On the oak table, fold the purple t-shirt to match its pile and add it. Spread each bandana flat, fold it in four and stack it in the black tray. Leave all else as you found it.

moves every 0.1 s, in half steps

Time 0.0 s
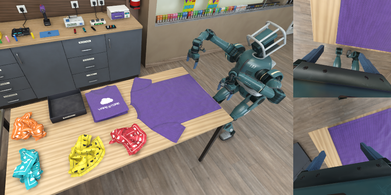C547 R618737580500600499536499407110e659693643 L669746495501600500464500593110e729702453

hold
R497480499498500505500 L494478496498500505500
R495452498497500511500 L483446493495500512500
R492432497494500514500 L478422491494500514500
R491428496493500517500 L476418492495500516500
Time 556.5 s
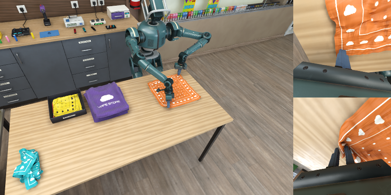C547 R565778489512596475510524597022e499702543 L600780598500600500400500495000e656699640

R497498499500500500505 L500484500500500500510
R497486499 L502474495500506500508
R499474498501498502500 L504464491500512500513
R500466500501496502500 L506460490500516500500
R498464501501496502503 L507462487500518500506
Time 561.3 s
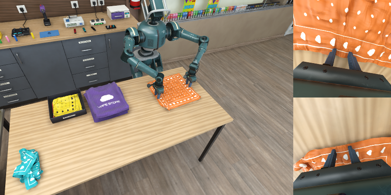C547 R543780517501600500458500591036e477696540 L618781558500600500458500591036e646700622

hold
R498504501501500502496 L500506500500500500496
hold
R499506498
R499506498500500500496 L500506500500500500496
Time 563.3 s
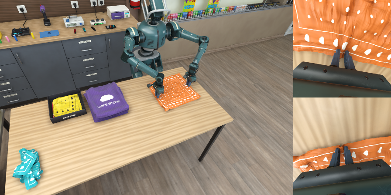C547 R543780517500600500458500591014e477696540 L618781558500600500458501591015e647700622

R500504500502500499496 L500506500500500500496
hold
hold
R498506501501500502497 L501506502500500500497
hold
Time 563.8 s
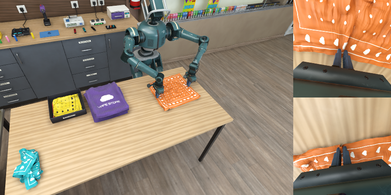C547 R543780517500600500458500591006e477696540 L618781558500600499458501591007e647700622

L502506499
R499506498500500500497 L502506499503500501497
hold
R499504498500500500504 L500506500500500500504
hold
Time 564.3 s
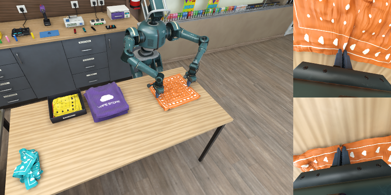C547 R543780517500600500458500591004e477696540 L618781558500600500458500591003e647700622

R500506500500500500495 L500506500500500500495
hold
hold
hold
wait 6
R498488501 L503490501
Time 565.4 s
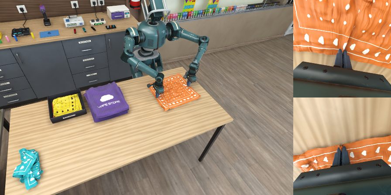C547 R543780517500600500458500591003e477696540 L618781558500600500458500591002e647700622

R496470502 L504472500
R496454502 L504454498
R496448505 L504448498
R497444504 L505444497
R496440502 L505440497e501466506
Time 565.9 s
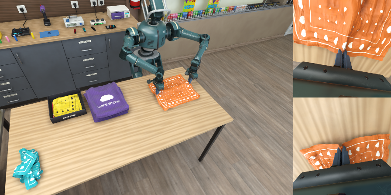C547 R542769518500600500458500591003e474690541 L619770558500600500458500591002e648696624

R496436502 L504436498
R498434501 L503434496
R500430500e496460506 L503432496
R500430500 L503430496
R500430500 L504428495
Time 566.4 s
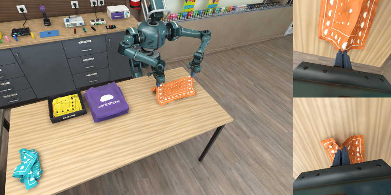C547 R542750518500600500458500591003e471681543 L620751557500600500458500591002e648686626

R500432500 L504430495
R500432500 L504432494
R499434498 L503436492
R502438495 L505440488
R506444490 L506444486
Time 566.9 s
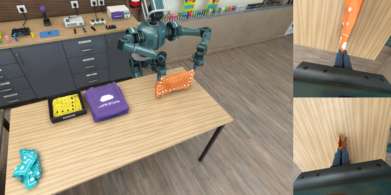C547 R541732517500600500458500591003e471674545 L621732555500600500458500591002e646680625

R510448484 L509448482e484472490
R509454478 L510454479
R510458475 L511460478
R513466477 L510468479
R512490476 L510488477
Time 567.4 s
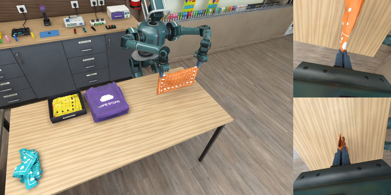C547 R544719512500600500458500591003e477670546 L624720549499600500458500591002e641675622

R510512475 L510512475
R509526478 L510526477
R508530485 L508530485
R504534494 L504532494
R499536503 L499536503
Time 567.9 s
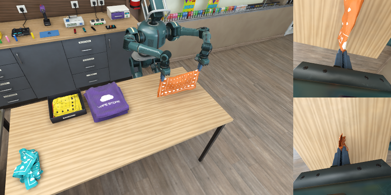C547 R547726507500600500458500591003e481673545 L626726545500600500458500591002e640678618

R494540510 L497540511
R492542515 L492542515
R492542520 L489544519e514510513
R490544521 L490542521
R486542525 L489540526
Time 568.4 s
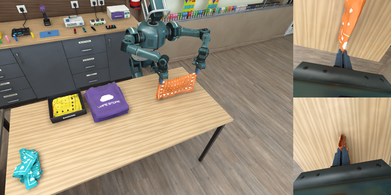C547 R545737511500600500458500591003e476677543 L624738549500600500458500591002e643682621

R484538531 L487540531
R484538535 L484538535
R483538538 L484538535
R483540538503500501500e479502502 L483538538
R483540536e480504501 L483540538503500501500
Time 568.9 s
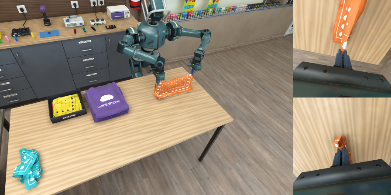C547 R540748521500600500458500591003e469680543 L620749558500600500458500591002e648686627

R483538538503500501500 L483540538
R482540539504500503500 L483540536504500503500
R482540539504500503500 L483540538505500502500
R481538537505500502500 L482538539
R482538539 L482536539503500501500e506506512
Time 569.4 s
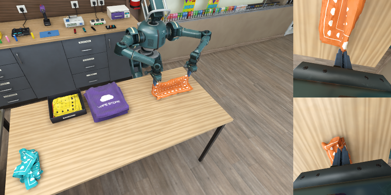C547 R535759531499600503458496591003e464683543 L615759569499600503458497591002e651690631

R482538539504500503500 L482538539504500503500
R482536539506500504500 L482536539506500504500
R483534538508500503500 L483536538509500504500
R482534539508500503500 L483534538509500504500
R482532539509500504500 L482532539508500503500
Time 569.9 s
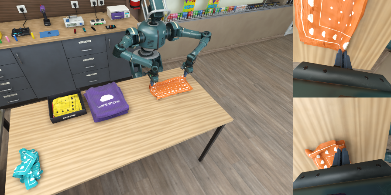C547 R530769542496600509458491590003e461688543 L610769579496600509458490590002e653694633

R482528539509500504500 L482528539508500503500
R483524538506500504500e497508499 L483524538507500505500
R483520538506500504500e496500500 L483522538507500505500
R482518539509500504500 L483518538508500503500
R483516536509498504500 L483516538508500503500
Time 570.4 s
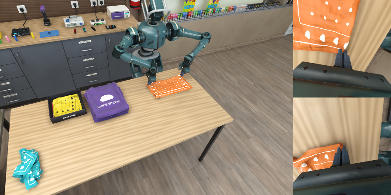C547 R525775552493598516458483589003e460690543 L605776590493599516459483589002e654697635

R484512535508500503500 L483512536508500503500
R484508535506500504500 L483510533506500504500
R483506533506500504500 L485506532507500505500
R484506531506500504500 L487504531508500503500
R489504526506500504500 L487504527506500504500e503498501
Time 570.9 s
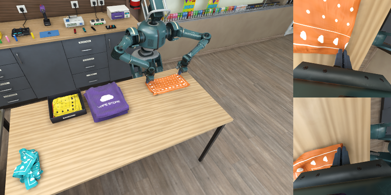C547 R521777562490597522459476588003e458692543 L601778599490597522459476588002e655699638

R492502515 L492502515504500503500
hold
hold
hold
R501500502500500500510 L501500502500500500510
R501500502500500500518 L499500503500500500518
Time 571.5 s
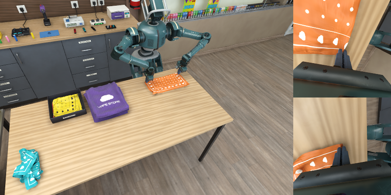C547 R520778564489597523459474587005e458692543 L600778601489597523459474588006e655699638

R499500503
R499496503500500500508 L498498501499500498507
R498478501498498496500 L499478503498498496500
R500458500495494496503 L501458502496494497500
R500454500494494496500 L500452500494492496500
